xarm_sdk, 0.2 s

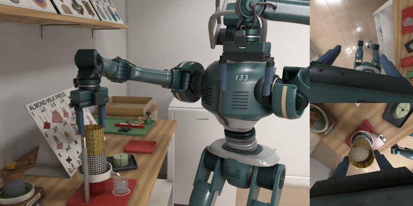R 578 -211 224, 0 1 -100, -100 -4 0, 70. L 376 182 362, 0 0 -100, 0 -100 0, 110. Base. Camera 1111 502 491, -74 -64 -21, -65 76 0
right.set_servo_cartesian([577.9, -211.4, 223.8, -179.8, 0.6, -87.7])
right.set_gripper_position(538)
left.set_servo_cartesian([375.6, 181.7, 362.1, 180.0, 0.0, 0.1])
left.set_gripper_position(850)
base.move(0.0, 0.0, 0.0)

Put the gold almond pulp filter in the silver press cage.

right.set_servo_cartesian([577.9, -211.4, 220.8, -179.8, 0.6, -87.7])
right.set_gripper_position(492)
left.set_servo_cartesian([375.5, 181.9, 362.4, 180.0, 0.0, 0.1])
base.move(-0.3, -0.1, 0.0)
